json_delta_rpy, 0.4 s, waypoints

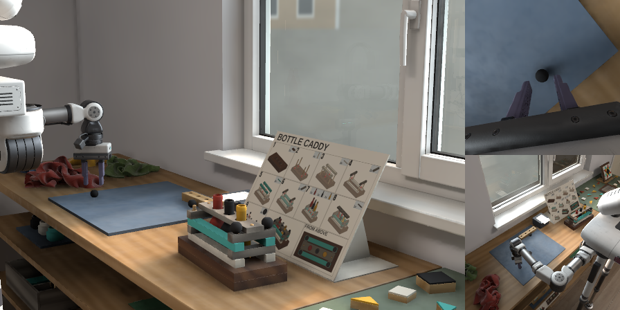R 582 354 61, -1 0 -100, -80 59 0, 38. Base. Camera -252 -1673 538, 55 82 -18, 83 -56 0

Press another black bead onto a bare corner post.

{"arm": {"position": {"x": 0.8, "y": -0.6, "z": -16.1}}}
